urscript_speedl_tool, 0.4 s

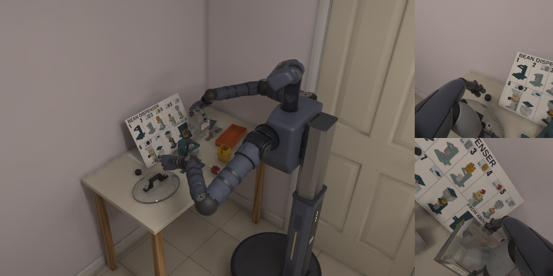R -48 1246 1998, 13 98 16, -80 1 60, 85, tips 15 -3 124, 24 96 125, 6 97 125, -10 41 57, -22 41 52. L -194 1250 1601, -10 64 76, 99 12 4, 86, tips 15 4 125, 24 -97 126, 7 -97 126, -10 -40 66, -21 -39 60. Base. Camera 1441, 0 57 82, 100 0 0

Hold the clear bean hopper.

speedl(in_tool([-0.193, 0.027, -0.014, 0.13, 0.01, 0.66]), a=5) # right
rq_move(70) # right
set_thumb([0.000, 0.000, 0.000]) # right
set_index([0.000, 0.000, 0.000]) # right
set_middle([0.000, 0.000, 0.000]) # right
set_ring([0.000, 0.000, 0.000]) # right
set_little([-0.002, 0.004, -0.004]) # right
speedl(in_tool([0.126, 0.078, 0.084, -0.07, -0.55, 0.43]), a=5) # left
rq_move(28) # left
set_thumb([0.000, 0.000, 0.000]) # left
set_index([0.000, 0.000, 0.000]) # left
set_middle([0.000, 0.000, 0.000]) # left
set_ring([0.000, 0.000, 0.000]) # left
set_little([0.000, 0.000, 0.000]) # left
set_base([0.000, 0.000, 0.000])
